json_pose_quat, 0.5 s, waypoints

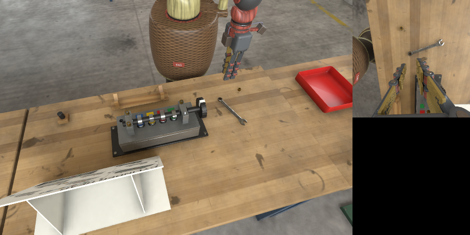R 411 220 173, 2 -1 -100, 91 41 1, 26. Base. Camera 1026 107 705, -57 -8 -82, -14 99 -1
{"arm": {"position": [0.411, 0.220, 0.173], "rotation": [0.009, 0.542, 0.840, 0.003], "gripper": 0.026}, "base": [0.000, 0.000, 0.000]}

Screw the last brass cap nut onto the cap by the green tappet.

{"arm": {"position": [0.342, 0.301, 0.096], "rotation": [0.004, 0.075, 0.997, 0.001]}}
